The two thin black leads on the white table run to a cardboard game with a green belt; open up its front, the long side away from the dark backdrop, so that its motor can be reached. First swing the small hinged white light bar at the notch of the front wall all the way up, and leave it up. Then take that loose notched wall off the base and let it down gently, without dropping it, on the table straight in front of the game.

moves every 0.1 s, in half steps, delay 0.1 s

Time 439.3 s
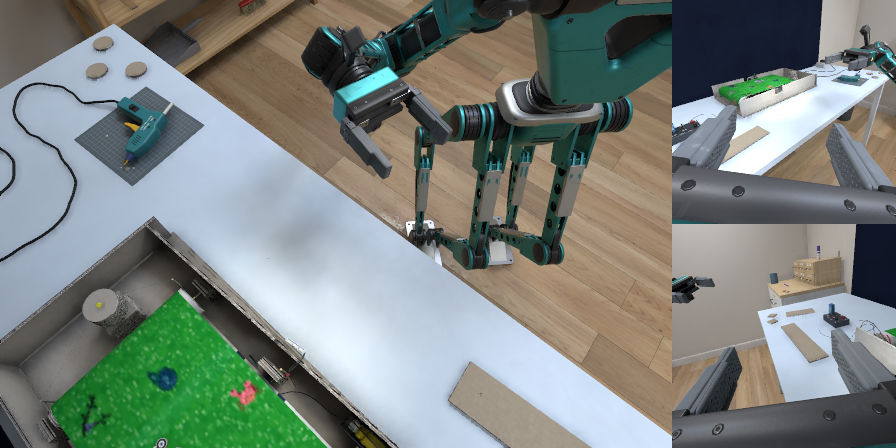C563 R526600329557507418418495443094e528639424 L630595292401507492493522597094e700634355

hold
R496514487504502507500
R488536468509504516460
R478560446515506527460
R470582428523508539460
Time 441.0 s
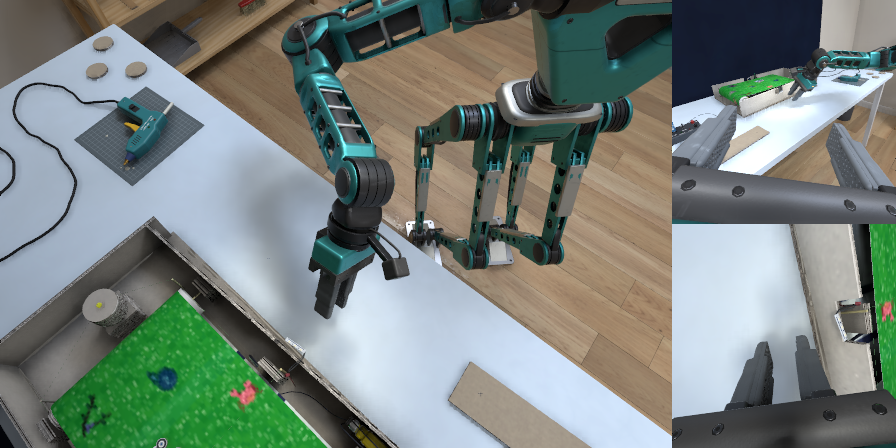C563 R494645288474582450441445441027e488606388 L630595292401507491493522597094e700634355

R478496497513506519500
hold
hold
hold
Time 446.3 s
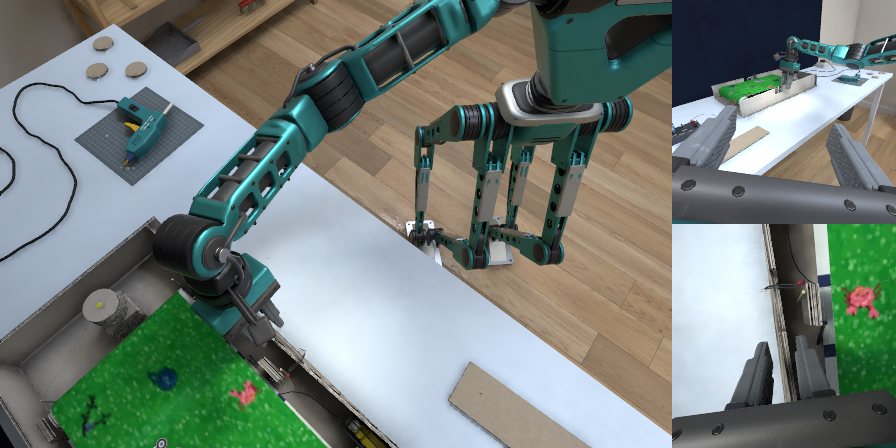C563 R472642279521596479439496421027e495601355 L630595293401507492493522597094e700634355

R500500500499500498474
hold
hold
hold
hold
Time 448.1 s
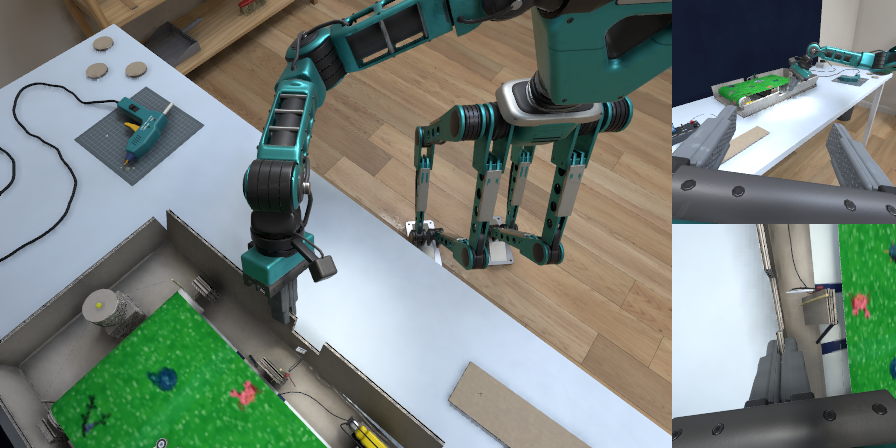C563 R478641285495584446445453431005e490609384 L630595293401507492493522597094e700634355

R520504536482502514500
R517506541489502510500
R514508548494502506500
R512512555495504504500
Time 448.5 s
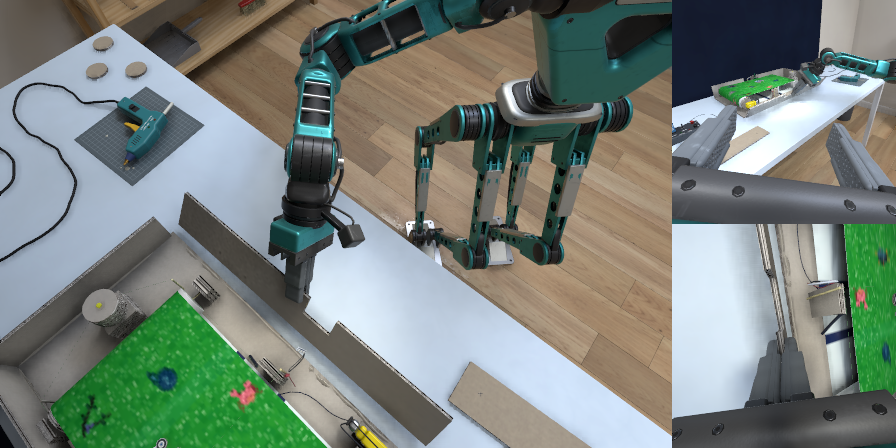C563 R483642294485576437449439439005e494617399 L630595292401507492493522597094e700634355

R511512547497502503500
R509512533499502503500
R504514518499502503500
R500512506
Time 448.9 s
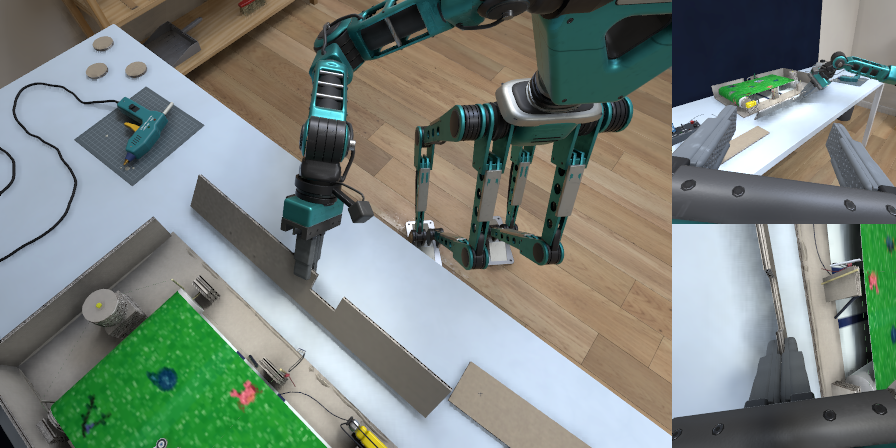C563 R485645303482574435449436442005e500622409 L630595292401507492493522597094e700634355

R502506499498498501500
R502502499
R500500500500500500500
R500500500
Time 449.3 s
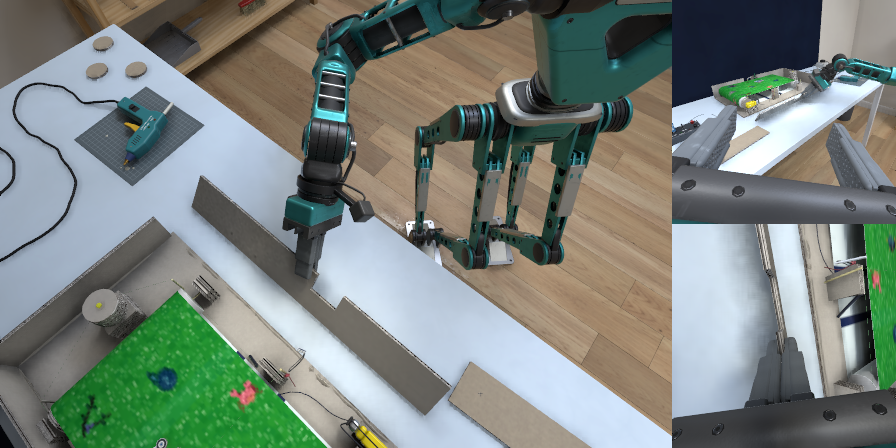C563 R485646303482573434450435442005e501623411 L630595293401507492493522597094e700634355

R500500500500500500521
hold
hold
hold
hold
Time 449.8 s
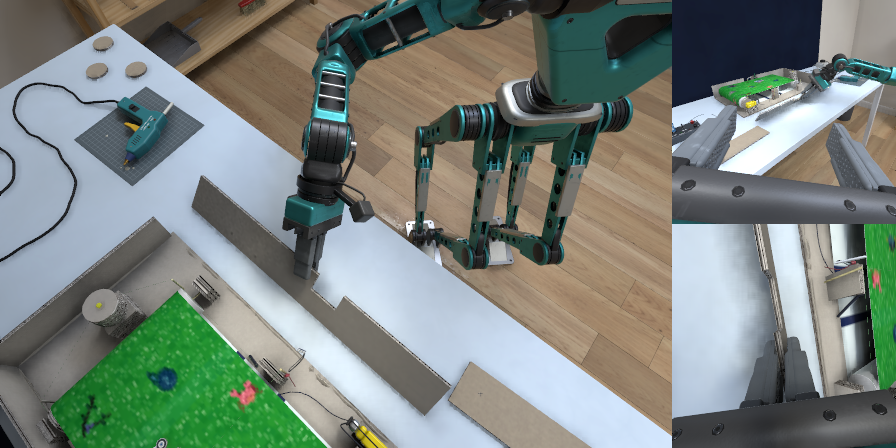C563 R485646303482573434450435442015e501623411 L630595293401507492493522597094e700634355

hold
R500502500
R506514506
R511528515503502501500
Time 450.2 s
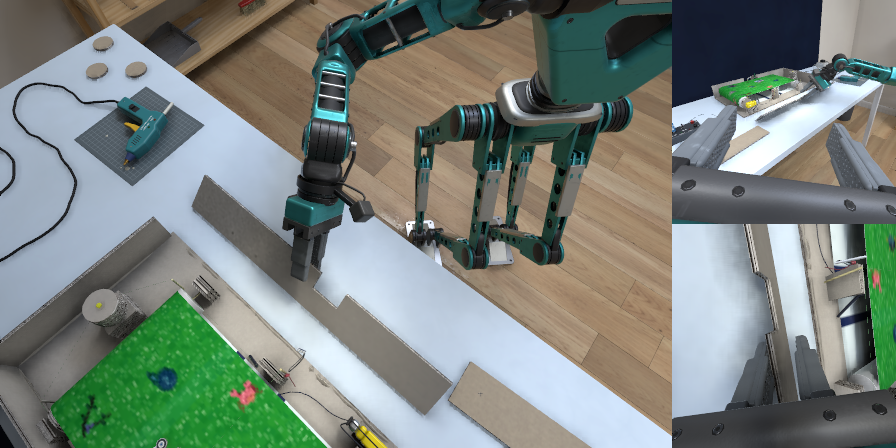C563 R485646303482573434450435442026e501623411 L630595293401507492493522597094e700634355

R511528515506506504500
R507524508507510508500
R502516506510514511500
R499508504513516515500
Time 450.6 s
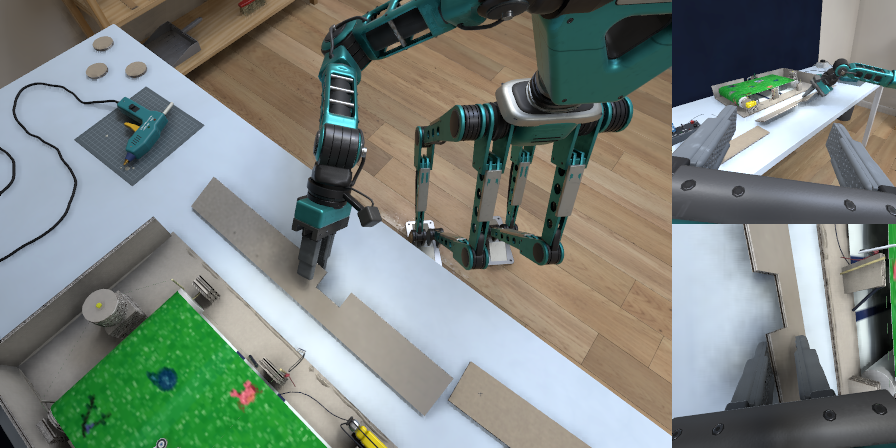C563 R487652306477575438450436442026e503625412 L630595292401507492493522597094e700634355

R499504504514518518500
R502502506514518517500
R504502507509512510500
R505500509
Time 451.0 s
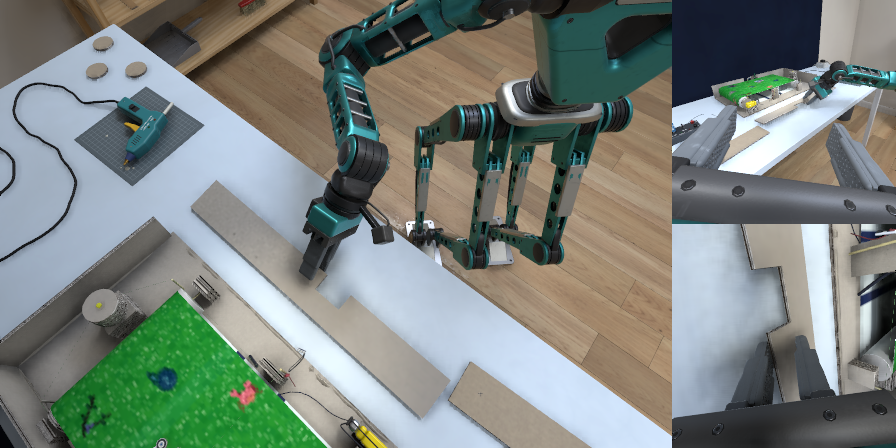C563 R487653307460576450450436442026e502626407 L630595292401507492493522597094e700634355

R511500513
R513498515
R508498510
hold
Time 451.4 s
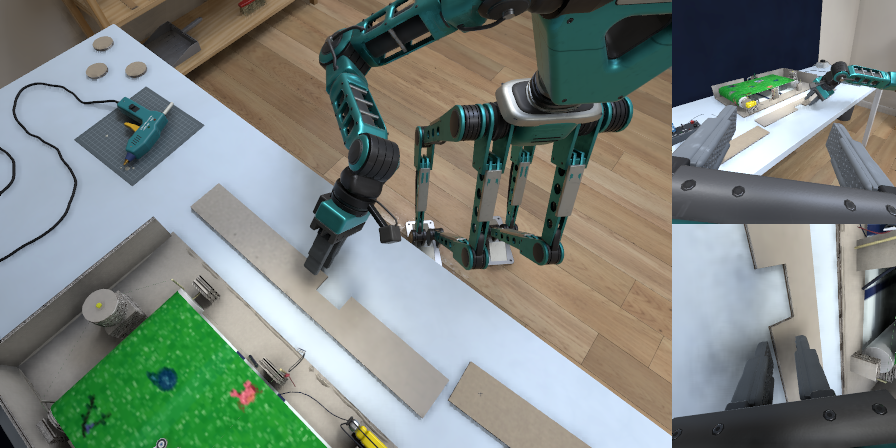C563 R489653310458577451450436442026e502626408 L630595293401507492493522597094e700634355

hold
R506486506505500496500
R513464513511500490534
R516438518515500487500
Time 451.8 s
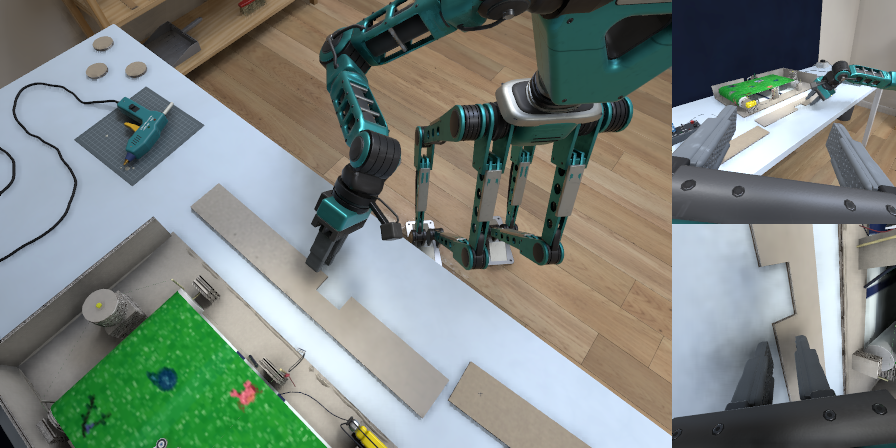C563 R490652311459578453449437441026e502625408 L630595292401507492493522597094e700634355

R519418519515500487500
R518406522513500489500e463458464
R516406522513500489500e453432465
R514422518515500487500e455426472
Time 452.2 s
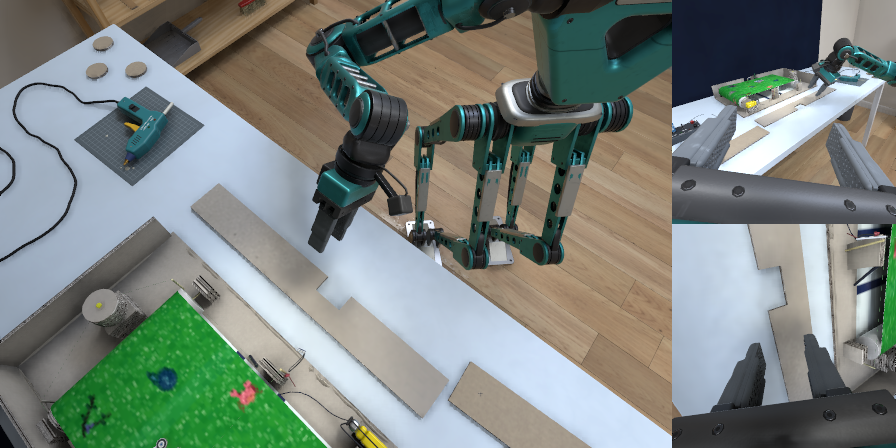C563 R494635315466586461444448436046e495619401 L630595292401507492493522597094e700634355

R513444513515500489500e468438473
R506470506508500493500e483464487
Re495488497
R500500500
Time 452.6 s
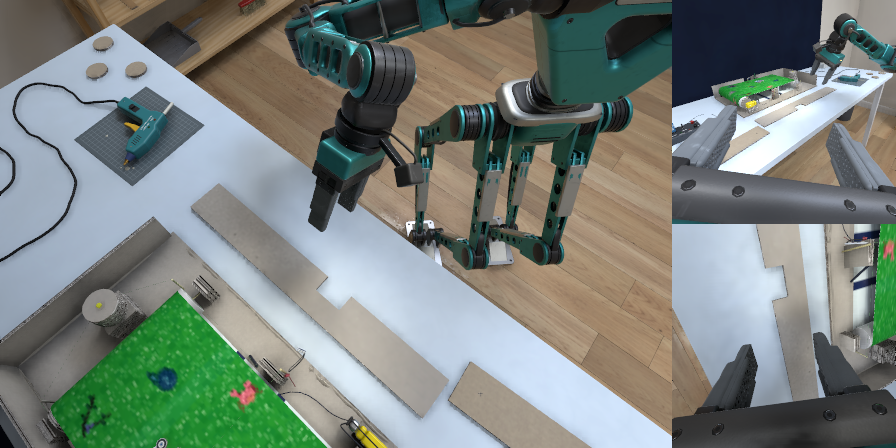C563 R496622318473591469440459431060e488606397 L630595292401507492493522597094e700634355

hold
hold
hold
hold
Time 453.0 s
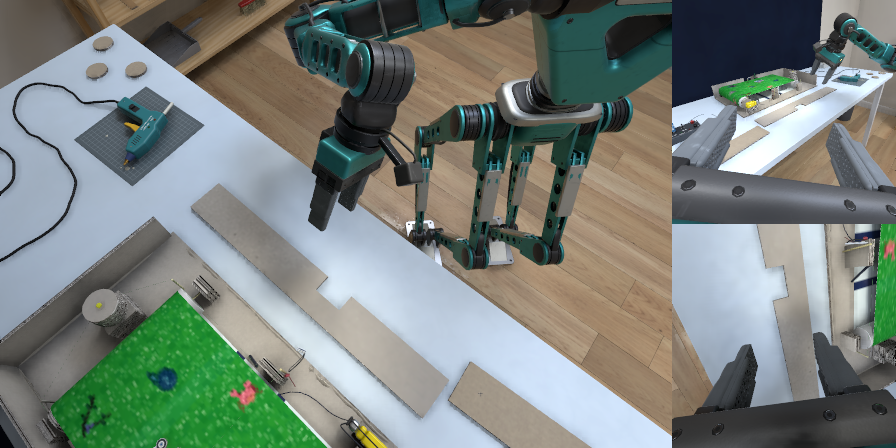C563 R496622318473591469440459431060e488606397 L630595293401507492493522597094e700634355

hold
hold
hold
hold
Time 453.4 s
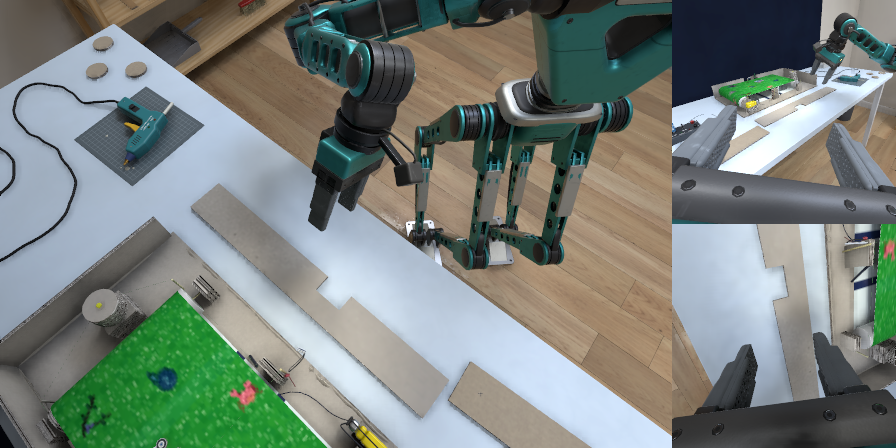C563 R496622318473591469440459431060e488606397 L630595292401507492493522597094e700634355

done
